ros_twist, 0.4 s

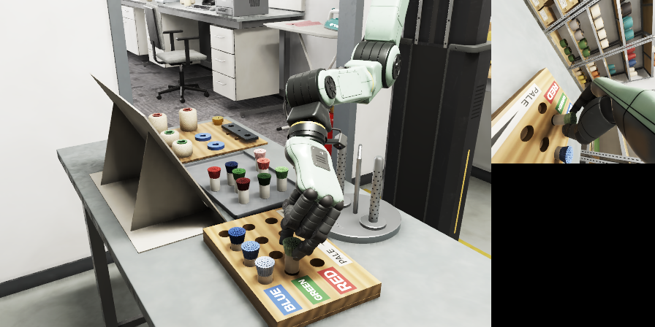R 703 278 84, 47 -11 -88, 28 96 3, 12, tips 20 34 148, 21 77 150, 8 54 76, -14 51 68. Camera 1148 751 504, -55 -74 -40, -79 61 -2

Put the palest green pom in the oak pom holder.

twist: {linear: {x: 0.002, y: -0.001, z: -0.024}, angular: {x: 0.00, y: 0.00, z: 0.00}}
gripper: {position: 0.000}
thumb: {thumb_x: 0.000, thumb_y: 0.000, thumb_z: 0.000}
index: {index_x: 0.000, index_y: 0.000, index_z: 0.000}
middle: {middle_x: 0.000, middle_y: 0.000, middle_z: 0.000}
ring: {ring_x: 0.000, ring_y: 0.000, ring_z: 0.000}
